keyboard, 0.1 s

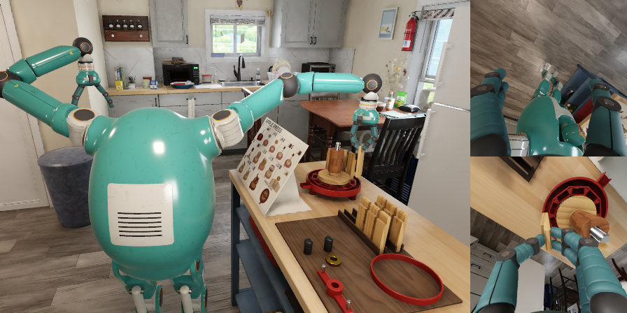R 487 380 1103, 0 100 -1, -81 0 59, 4, tips 0 -12 144, 12 9 146, -12 9 146. L -591 267 1255, 0 100 0, 76 0 65, 126, tips 0 75 145, 12 -74 147, -12 -74 147. Base. Camera 605, 0 36 93, 100 -1 0

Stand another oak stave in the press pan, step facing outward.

R> d3 f4 w7 q4 x4
